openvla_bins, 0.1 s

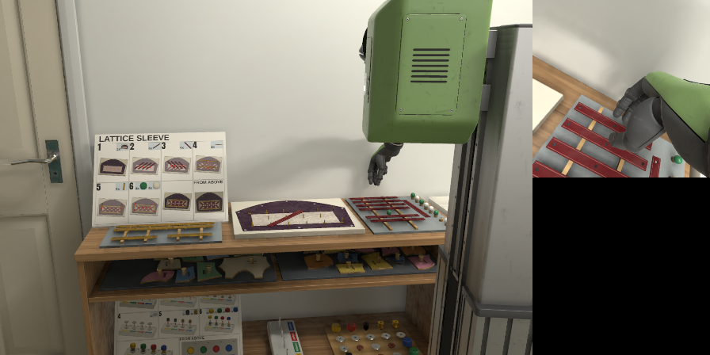R 383 13 1655, -15 99 4, -15 -6 99, 24, tips 15 27 124, 24 66 126, 6 67 126, -10 40 66. Base. Camera 548, 0 -96 -27

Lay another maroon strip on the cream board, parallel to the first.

128 132 129 128 128 128 64 128 128 128 128 128 128 128 128 128 128 128 128 128 128 128
